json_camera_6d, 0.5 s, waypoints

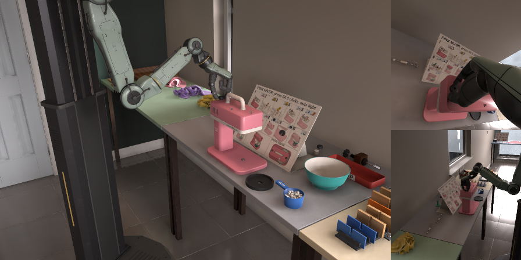R 117 -156 1601, 3 93 38, 99 -7 8, 12, tips 20 34 149, 21 78 150, 8 53 79, -13 50 71. Base. Camera 1549, -3 -92 -39
{"arm": {"position": [0.117, -0.156, 1.601], "rotation": [-0.100, -0.374, 0.922, 0.995, -0.065, 0.082], "gripper": 0.012, "thumb": [0.020, 0.034, 0.149], "index": [0.021, 0.078, 0.150], "middle": [0.008, 0.053, 0.079], "ring": [-0.013, 0.050, 0.071]}, "base": [0.000, 0.000, 0.000]}

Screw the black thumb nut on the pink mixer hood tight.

{"arm": {"position": [0.118, -0.156, 1.602], "rotation": [-0.730, -0.241, 0.640, 0.683, -0.301, 0.665], "gripper": 0.015, "thumb": [0.020, 0.032, 0.149], "index": [0.020, 0.080, 0.150], "middle": [0.008, 0.051, 0.084], "ring": [-0.013, 0.049, 0.076]}, "base": [0.000, 0.000, 0.000]}
